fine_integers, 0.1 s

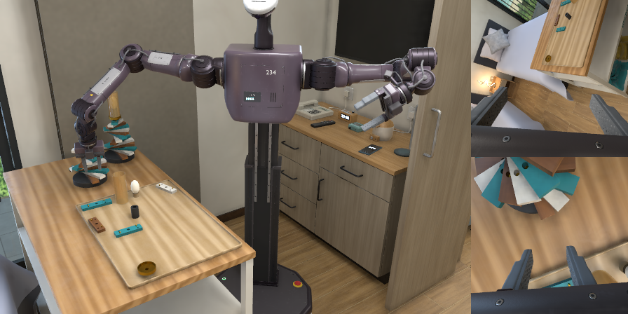R 141 -697 128, -22 -9 -97, -36 93 0, 44. L 387 332 473, 20 -84 -50, -55 33 -77, 110. Base. Camera 1786 101 951, -91 -11 -41, -12 99 0
14122,-69699,12793,5397,-28588,680,4412,38690,33186,47278,9113,-24559,14957,11000,0,0,0

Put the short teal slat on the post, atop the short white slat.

15444,-69740,12025,3173,-29194,307,4412,38708,33190,47257,9119,-24548,14949,11000,12,1,0
